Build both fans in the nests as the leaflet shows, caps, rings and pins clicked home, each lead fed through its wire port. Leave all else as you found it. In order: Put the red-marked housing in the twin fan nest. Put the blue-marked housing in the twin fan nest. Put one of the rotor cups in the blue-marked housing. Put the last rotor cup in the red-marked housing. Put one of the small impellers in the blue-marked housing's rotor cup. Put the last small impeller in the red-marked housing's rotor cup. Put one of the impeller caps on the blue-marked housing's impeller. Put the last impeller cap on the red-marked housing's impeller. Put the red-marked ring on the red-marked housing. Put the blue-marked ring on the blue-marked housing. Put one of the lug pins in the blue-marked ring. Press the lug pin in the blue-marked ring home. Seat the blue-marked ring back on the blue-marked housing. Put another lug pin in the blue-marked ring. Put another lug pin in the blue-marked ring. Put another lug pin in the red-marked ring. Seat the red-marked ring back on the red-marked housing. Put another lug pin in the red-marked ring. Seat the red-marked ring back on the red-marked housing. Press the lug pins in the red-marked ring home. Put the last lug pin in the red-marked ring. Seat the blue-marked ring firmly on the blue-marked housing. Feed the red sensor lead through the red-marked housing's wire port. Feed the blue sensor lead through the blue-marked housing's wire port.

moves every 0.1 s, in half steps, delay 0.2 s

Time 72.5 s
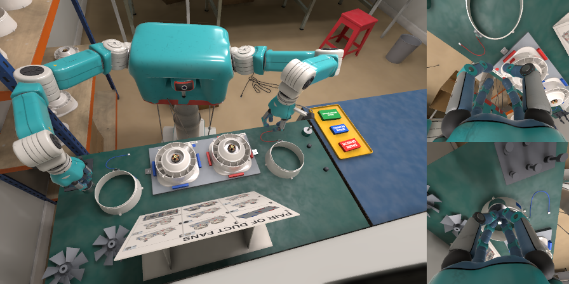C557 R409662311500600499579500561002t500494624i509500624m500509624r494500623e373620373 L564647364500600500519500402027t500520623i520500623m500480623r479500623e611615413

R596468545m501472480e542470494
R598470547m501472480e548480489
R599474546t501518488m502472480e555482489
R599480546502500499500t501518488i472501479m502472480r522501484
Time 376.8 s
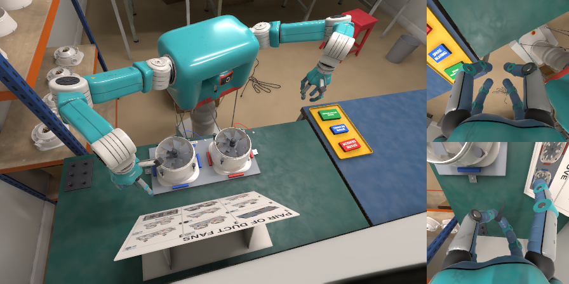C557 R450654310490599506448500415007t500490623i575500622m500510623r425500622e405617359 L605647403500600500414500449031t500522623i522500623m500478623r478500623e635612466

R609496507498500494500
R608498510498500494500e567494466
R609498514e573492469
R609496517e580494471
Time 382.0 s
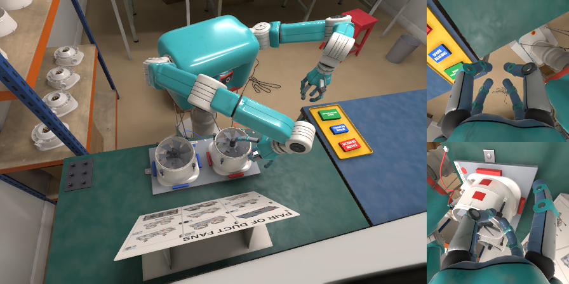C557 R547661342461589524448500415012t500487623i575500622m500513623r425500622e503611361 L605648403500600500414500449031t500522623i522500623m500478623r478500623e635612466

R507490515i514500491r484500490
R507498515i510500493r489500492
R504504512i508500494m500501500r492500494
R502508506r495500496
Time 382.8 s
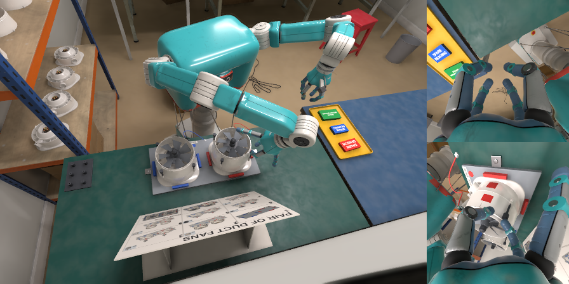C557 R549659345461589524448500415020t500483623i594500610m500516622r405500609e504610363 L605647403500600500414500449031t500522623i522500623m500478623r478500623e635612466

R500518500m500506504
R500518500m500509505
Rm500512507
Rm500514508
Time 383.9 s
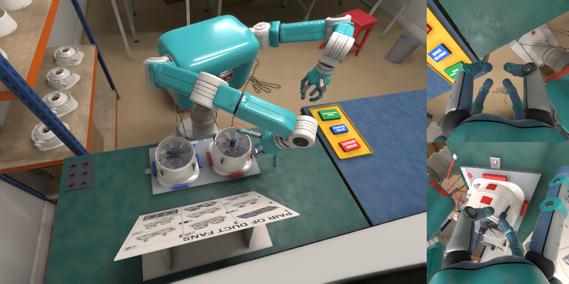C557 R549660345461589524448500415014t500483623i596500609m500510619r404500609e504611363 L605647403500600500414500449031t500522623i522500623m500478623r478500623e635612466

Rm500528510
Rm500530510
Rm500531509
Rm500531509
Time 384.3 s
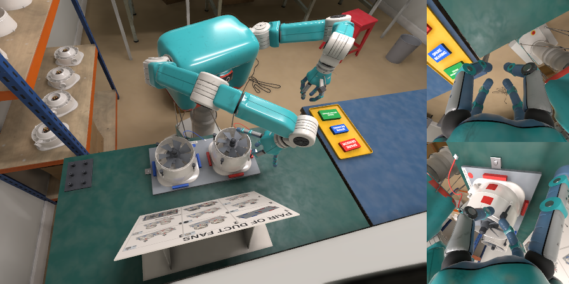C557 R549660346461589524448499415015t500483623i596500609m500511620r404500609e505611363 L605647403500600500414500449031t500522623i522500623m500478623r478500623e635612466

Rm500532509
hold
Rm500533508
Rm500534508
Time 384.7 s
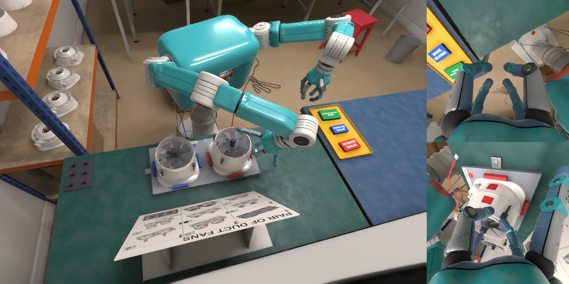C557 R549660346460589524448499415016t500483623i596500609m500512621r404500609e505611363 L605647404500600500414500449031t500522623i522500623m500478623r478500623e635612466

Rm500535508
hold
Rm500527504
Rm500520503
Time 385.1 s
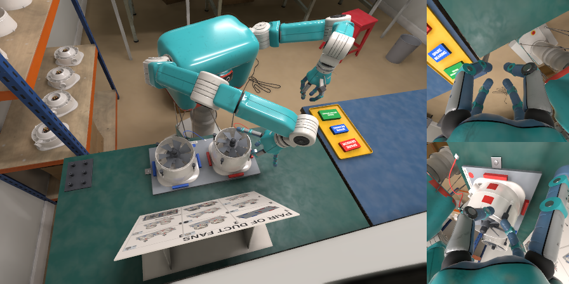C557 R549660346460589524447499415026t500483623i596500609m500522624r404500609e505611363 L605647404500600500414500449031t500522623i522500623m500478623r478500623e635612466

R497518497m500517503
R496506495m500515503
R496496495m500513503
R491494489m500509502
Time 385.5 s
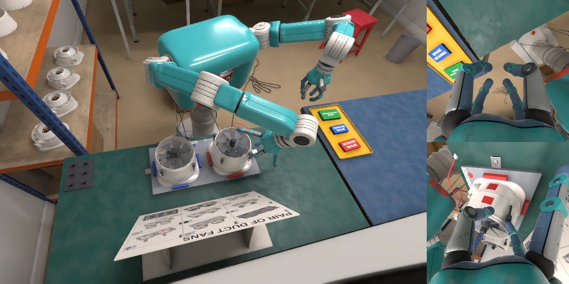C557 R549660346460589523447498415032t500483623i596500609m500528626r404500609e505611363 L605647404500600500414500449031t500522623i522500623m500478623r478500623e635612466

R487494485m500485497
R489506486m500480495
R491516489m500482495
R495518494
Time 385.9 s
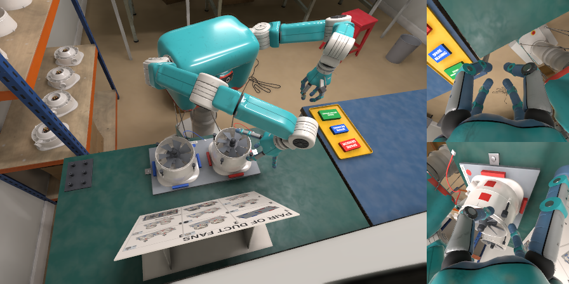C557 R548660344460588524448500415043t500483623i596500609m500539629r404500609e504611362 L605647403500600500414500449031t500522623i522500623m500478623r478500623e635612466

R497514500
Rm500498499
hold
hold
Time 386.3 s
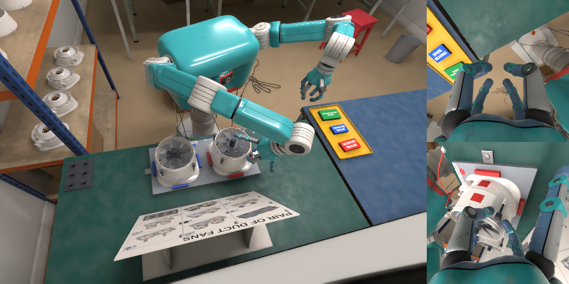C557 R546664342460588524448500415023t500483623i596500609m500519624r404500609e503612361 L605647403500600500414500449031t500522623i522500623m500478623r478500623e635612466

Rt500505500m500495500
hold
Rt500505500m500495500
Rt500505500m500495500
Rt500505500m500495500
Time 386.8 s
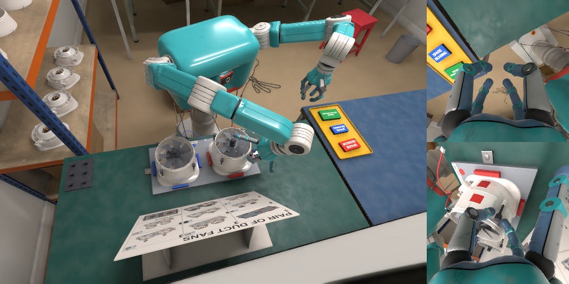C557 R546664342460588524448500415016t500486623i596500609m500516623r404500609e503612361 L605647403500600500414500449031t500522623i522500623m500478623r478500623e635612466

Rt500505500m500495500
Rt500502499m500496498
R498500501t500505496i499500501m500490494r503500502
Rt500509494i496500504m500485491r505500504
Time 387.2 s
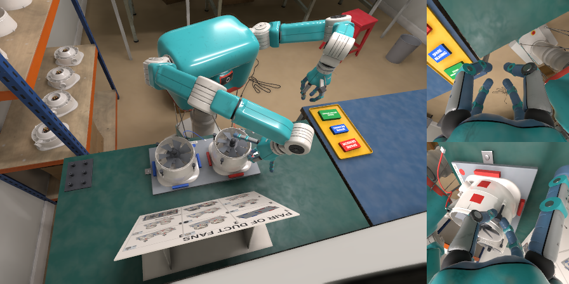C557 R547664342460588524448500415009t500490624i596500609m500512624r404500609e503612361 L605647403500600500414500449031t500522623i522500623m500478623r478500623e635612466

Rt500510494i493500505m500485491r505500504
R498496501i494500505r505500504
R498492501t500510494i495500504r505500504
R500490503i494500504m500486492r506500504
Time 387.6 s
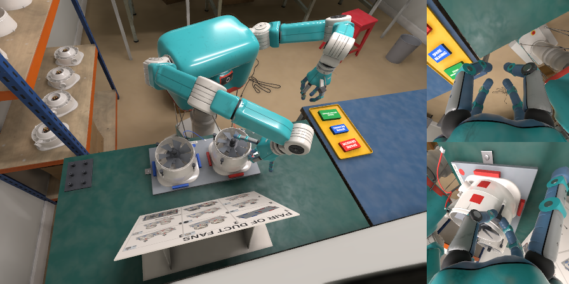C557 R546664342460588524448500415007t500490623i592500612m500511623r408500612e503612361 L605647403500600500414500449031t500522623i522500623m500478623r478500623e635612466

Rr506500504
R500496500r506500504
R500502500i495500503r506500503
R498504501i494500503r506500503
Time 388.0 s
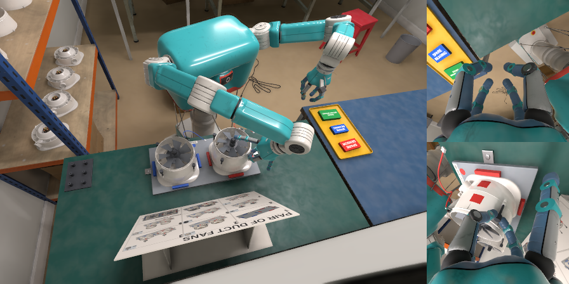C557 R546663342460588524448500415007t500490623i585500617m500511623r414500616e503612361 L605647403500600500414500449031t500522623i522500623m500478623r478500623e635612466

Rr506500503
hold
Rt500510495i496500502r504500502
Rt500507497m500490495
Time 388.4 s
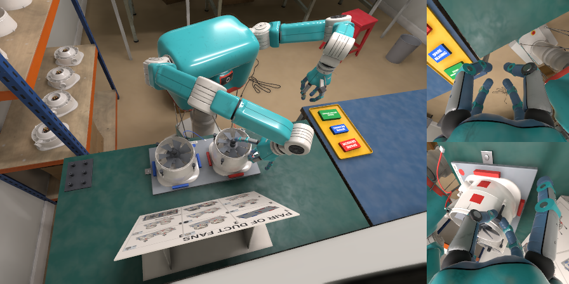C557 R546664342460588524448500415007t500490623i579500620m500511623r421500620e503612361 L605647403500600500414500449031t500522623i522500623m500478623r478500623e635612466

Rt500503499i499500501m500495498r501500500
R498496501t500500499i502500499m500499500r498500499
R498494501t500499500m500501500r498500499
R500494503t500498499m500503499
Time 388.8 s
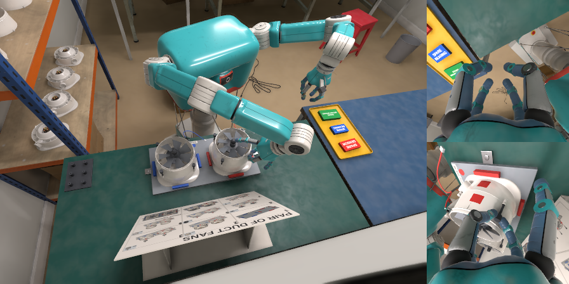C557 R546664342460588524448500415008t500490623i577500622m500511623r424500621e503612361 L605647403500600500414500449031t500522623i522500623m500478623r478500623e635612466

R503484500t500497499m500504499
R507466496t500494500i505500497m500506500r494500497
R508458494i511500493r490500494e523502522
R498460494501502502500t500496501i511500493r489500493e523490528
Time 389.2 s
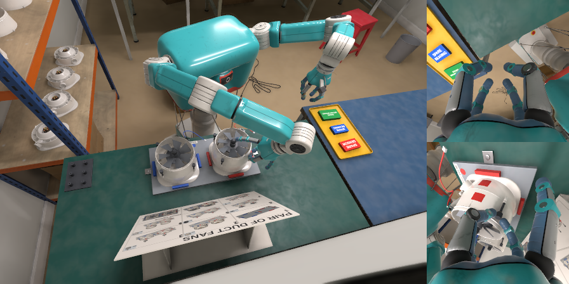C557 R547662341460588524448500415014t500487622i579500620m500514622r423500621e503612361 L605647403500600500414500449031t500522623i522500623m500478623r478500623e635612466

R482460494498504501500i510500493r490500493e501464523
R457462494494506499500t500499500i508500494r493500495e453434497
R432466496492508496500i506500495r495500497e413418476
R416472499487514493500i505500497r497500498e389414475
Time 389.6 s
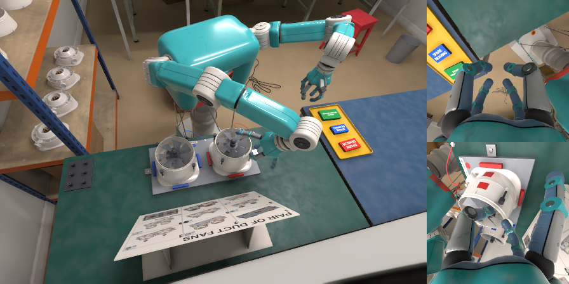C557 R545653340460589524446499416023t500482623i590500613m500518623r411500614e507609366 L605648403500600500414500449031t500522623i522500623m500478623r478500623e635612466

R410476501482522491500r497500498e377424479
R409480502481526490500r497500497e370444480
R409486502481528490500e370464483
R409490502483528488500r498500498e372480486
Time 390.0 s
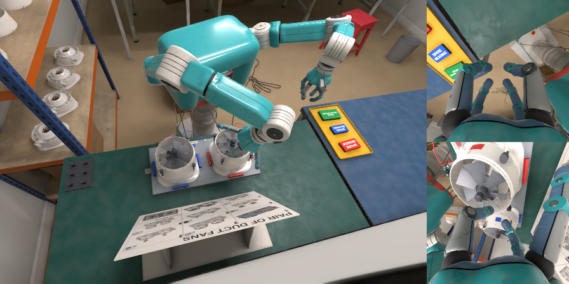C557 R527648339468593519435494424023t500482623i596500609m500518623r406500611e484591361 L605647403500600500414500449031t500522623i522500623m500478623r478500623e635612466

R410490504483528488500e370492490
R409492502483530488500r499500500e370508492
R410494501484530487500e376518500
R410498501487530487500e376532503
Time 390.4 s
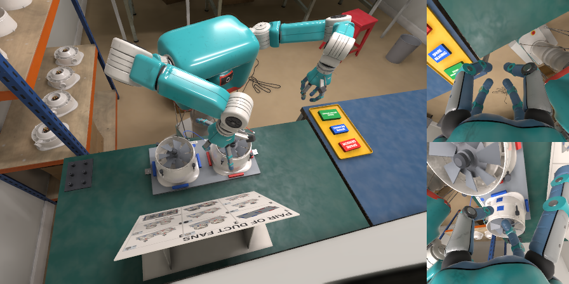C557 R507647339481597512419491442023t500482623i596500609m500518623r404500608e454585358 L605647403500600500414500449031t500522623i522500623m500478623r478500623e635612466

R409498502487530487500e380540511
R412504500487528487500e388552514
R423508501490526488500e400558517
R444512501492520491500
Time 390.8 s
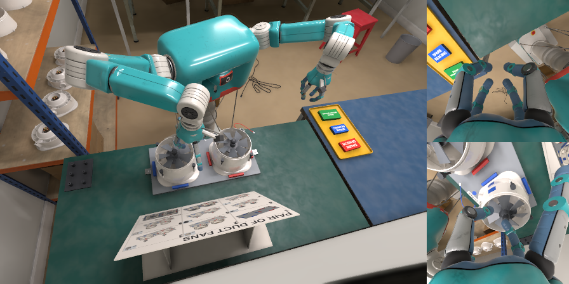C557 R490647339491599505408494460023t500482623i596500609m500518623r403500608e426592360 L605647403500600500414500449031t500522623i522500623m500478623r478500623e635612466

R467514504495512494500
R486508501497506497500
hold
hold
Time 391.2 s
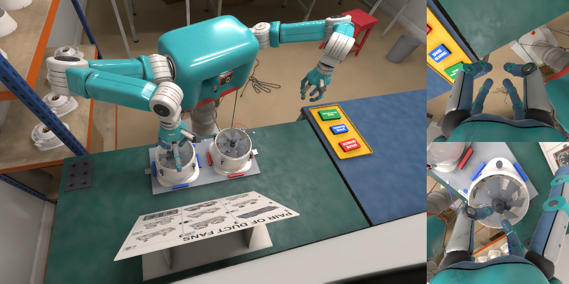C557 R477651340500600500403500475023t500482623i596500609m500518623r404500609e409602363 L605647403500600500414500449031t500522623i522500623m500478623r478500623e635612466

hold
Rt500499500m500501500
Rt500486504i502500498m500514504r499500498
Rt500456503i505500495m500544503r495500495
Rt500431489i508500492m500567491r493500492
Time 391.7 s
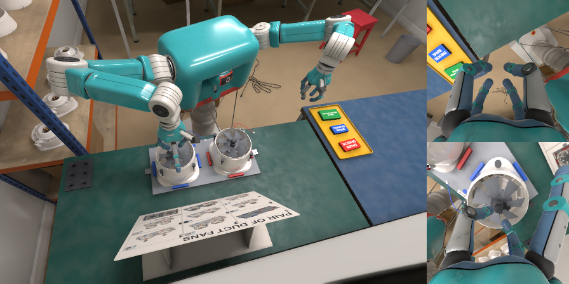C557 R477651339500600500403500476024t500481623i596500609m500518623r404500609e409603363 L605647403500600500414500449031t500522623i522500623m500478623r478500623e635612466

Rt500434476i508500491m500571473r491500490
Rt500455473i505500494m500550471
Rt500478481m500526478
hold
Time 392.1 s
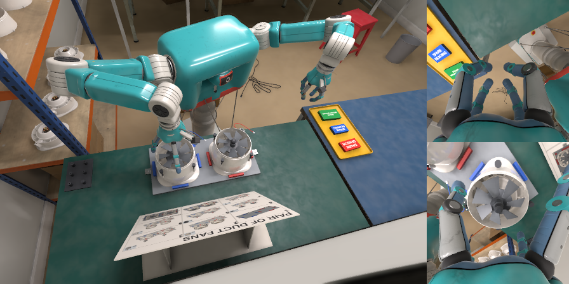C557 R477651339500600500403500476126t500417618i603500601m500579621r400500605e409603363 L605647403500600500414500449031t500522623i522500623m500478623r478500623e635612466

hold
R497512503500502500500t500501502i499500501m500499501r502500502
R497526503t500511509i491500508m500490509r511500509
R498532501t500511509i491500507m500490508r510500508
